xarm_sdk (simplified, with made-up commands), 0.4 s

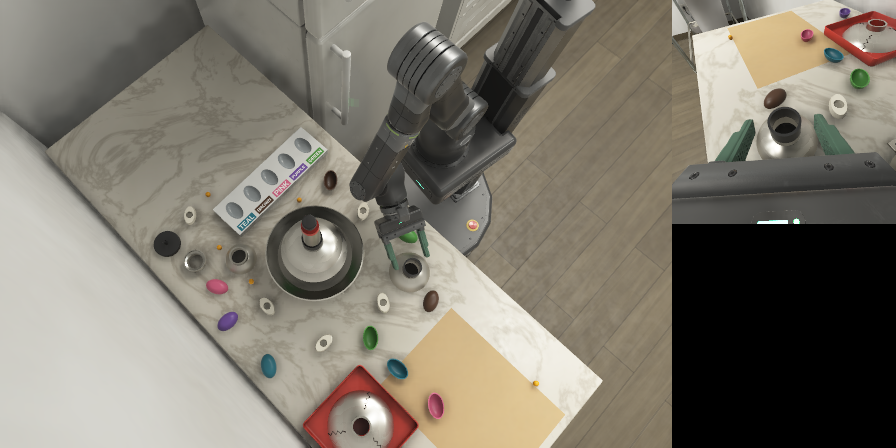R 359 220 78, 20 81 -54, 97 -24 1, 74. Camera 673 336 1266, -17 -24 -96, -81 59 0
arm.set_servo_cartesian([359.0, 220.4, 78.2, 179.4, -57.0, 76.8])
arm.set_gripper_position(571)

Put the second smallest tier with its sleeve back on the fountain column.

arm.set_servo_cartesian([363.4, 237.1, 43.6, 179.5, -57.0, 76.6])
arm.set_gripper_position(471)
